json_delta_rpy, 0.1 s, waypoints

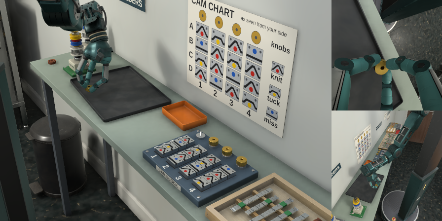R 96 335 54, -34 -31 -89, -91 33 23, 16, tips 0 -21 151, 6 4 145, -18 11 152. Base. Camera 462 -976 729, -7 86 -50, 100 7 -1

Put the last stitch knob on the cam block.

{"arm": {"position": {"x": 32.0, "y": -13.1, "z": 21.4}, "rotation": {"roll": -0.1, "pitch": -0.5, "yaw": 0.4}, "grip": 0.00, "thumb": {"thumb_x": 0.0, "thumb_y": 10.0, "thumb_z": -3.8}, "index": {"index_x": 1.1, "index_y": 0.5, "index_z": 1.1}, "middle": {"middle_x": 13.1, "middle_y": -8.1, "middle_z": -6.0}}, "base": {"forward": -0.3, "left": 0.0, "turn_left": 0.0}}
